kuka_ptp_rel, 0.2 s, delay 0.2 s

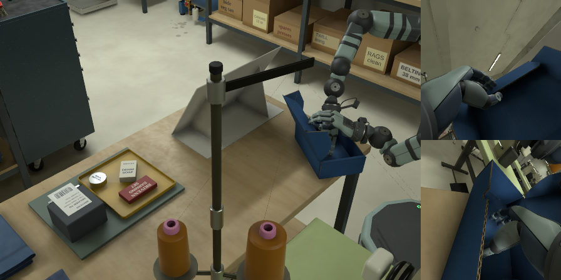R joints 98 26 62 89 27 -8 -89, 524 -20 833, 1 2 -100, 38 92 2, 76, tips 12 -5 105, 17 80 106, 3 88 105, -10 83 102. L joints 94 24 37 96 -71 48 -93, 624 46 990, 81 -43 -41, -46 -1 -89, 17, tips 15 -27 103, 17 -57 105, 4 -57 105, -11 -65 104. Torso joints 694. Base. Camera 1115 1118 1808, -12 -78 -61, -99 16 -1

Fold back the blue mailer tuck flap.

R: GRIP(61.6)
L: GRIP(26.7)
L: SET_middle({middle_x -0.9, middle_y -0.8, middle_z 2.1})
L: SET_ring({ring_x -0.6, ring_y 2.8, ring_z 0.0})
